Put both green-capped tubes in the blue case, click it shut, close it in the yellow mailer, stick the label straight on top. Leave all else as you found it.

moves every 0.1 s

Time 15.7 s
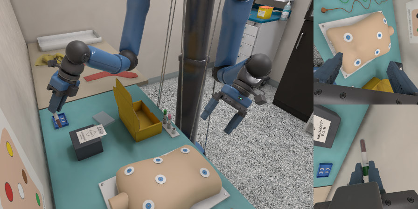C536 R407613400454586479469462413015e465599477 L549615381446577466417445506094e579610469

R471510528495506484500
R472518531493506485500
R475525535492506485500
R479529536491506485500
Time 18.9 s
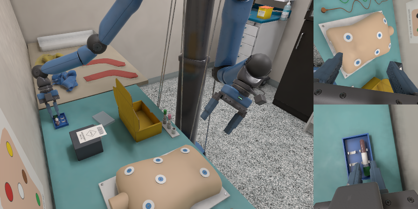C536 R370670461524588460414500448021e427588503 L549614381446577466417445506094e579610469

hold
hold
hold
R500494500
R500487500500500500511
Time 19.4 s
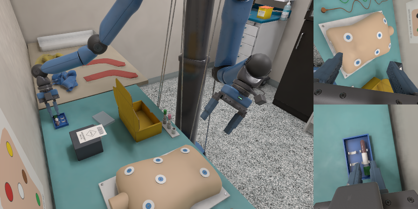C536 R370668461524588460414500448021e428589503 L549614381446577466417445506094e579610469

R503478500500502499500
R507471497500504497500
R516473492500508494500
R524478487500512491500
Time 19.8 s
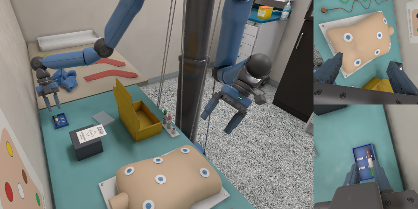C536 R375657459526587458410506457032e435594504 L549614381446577466417445506094e579610469

R529482485500513489500
R531482484500514489500
R533480484500514488500
R534479485500514488500
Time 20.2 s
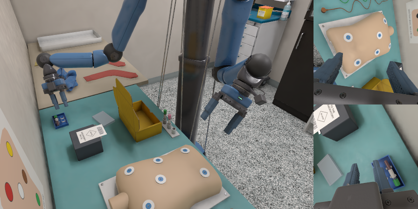C536 R389648452530582452405522477032e445600505 L549615381446577466417445506094e579610469

R535477485500514488500
R536475485500514487500
R536474486500513487500
R536473486500513487500
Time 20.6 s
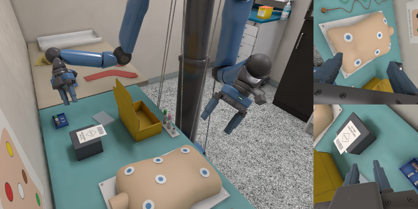C536 R405637445534577446408539497032e456605506 L549614381446577466417445506094e579610469

R536472486500513487500
R536471486500513487500
R536471487500513487500
R536471488500512486500
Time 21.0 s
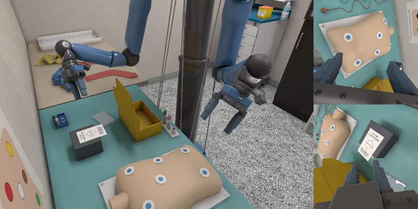C536 R419626440536571440417554514032e466608509 L549614381446577466417445506094e579610469

R536472488499512486500
R535473489500512486500
R535474491500511485500
R536475492501510485500
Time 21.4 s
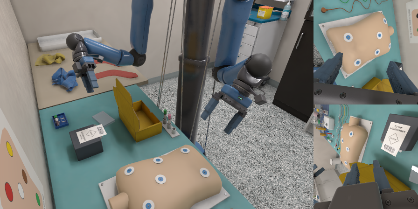C536 R437612435539562433437572529032e475609512 L549614381446577466417445506094e579610469

R536477493501510484500
R534480494501510484500
R534483496503510485500
R534485497503510485500
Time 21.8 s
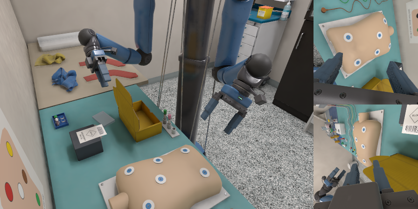C536 R451605433542556429457581539032e483610516 L549614381446577466417445506094e579610469

R532488499504509485500
R531490500505509485500
R530494501505509485500
R529498502505509485500
